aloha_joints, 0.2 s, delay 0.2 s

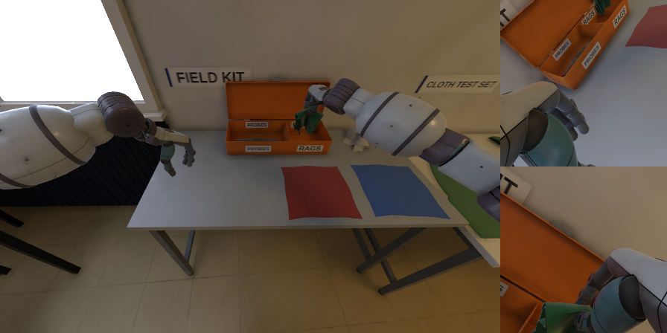R joints 89 47 -66 91 28 -51 55, 945 -264 1054, 44 0 -90, 90 0 44, 0, tips 22 51 152, 31 69 155, 6 67 152. L joints 89 64 -68 117 70 -68 22, 650 249 994, -12 7 -99, -85 50 14, 49, tips 22 -23 153, 30 -92 155, 6 -93 155. Torso joints 481. Base. Head 0 45. Camera 196 0 1447, 71 0 -71, 0 -100 0
[1.545, 1.120, -1.190, 2.042, 1.230, -1.178, 0.381, 0.41, 0.022, -0.023, 0.153, 0.030, -0.092, 0.155, 0.006, -0.093, 0.155, 1.562, 0.824, -1.152, 1.594, 0.480, -0.897, 0.953, 0.00, 0.022, 0.051, 0.152, 0.031, 0.069, 0.155, 0.006, 0.067, 0.152, 0.481, 0.000, 0.000, 0.000, 0.001, 0.786]

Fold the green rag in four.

[1.546, 1.120, -1.190, 2.044, 1.229, -1.179, 0.381, 0.41, 0.022, -0.023, 0.153, 0.030, -0.093, 0.155, 0.006, -0.093, 0.155, 1.538, 0.819, -1.156, 1.742, 0.387, -1.005, 1.056, 0.00, 0.024, 0.069, 0.144, 0.029, 0.053, 0.148, 0.006, 0.064, 0.151, 0.481, 0.000, 0.000, 0.000, 0.001, 0.786]
